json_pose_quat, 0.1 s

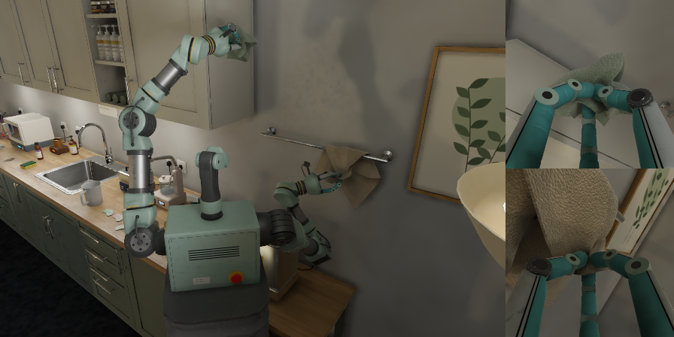R 339 -536 637, -1 -97 24, -100 -1 -7, 6, tips 0 -12 145, 9 4 143, -10 4 143. L 412 -124 1183, 76 -64 10, -53 -71 -47, 5, tips 0 10 144, 8 3 141, -11 -8 144. Camera -876 -7 1241, 91 -12 -40, -14 -99 -1
{"right": {"position": [0.339, -0.536, 0.637], "rotation": [0.539, 0.418, -0.454, 0.573], "gripper": 0.006, "thumb": [0.000, -0.012, 0.145], "index": [0.009, 0.004, 0.143], "middle": [-0.010, 0.004, 0.143]}, "left": {"position": [0.412, -0.124, 1.183], "rotation": [0.077, 0.554, -0.376, 0.739], "gripper": 0.005, "thumb": [0.000, 0.010, 0.144], "index": [0.008, 0.003, 0.141], "middle": [-0.011, -0.008, 0.144]}}

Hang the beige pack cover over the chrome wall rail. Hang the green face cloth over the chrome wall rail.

{"right": {"position": [0.345, -0.542, 0.603], "rotation": [0.560, 0.412, -0.447, 0.563], "gripper": 0.011, "thumb": [0.000, 0.008, 0.132], "index": [-0.013, -0.008, 0.127], "middle": [0.015, -0.009, 0.126]}, "left": {"rotation": [0.077, 0.553, -0.376, 0.739], "gripper": 0.010, "thumb": [0.000, -0.008, 0.133], "index": [-0.014, 0.008, 0.127], "middle": [0.014, 0.007, 0.126]}}
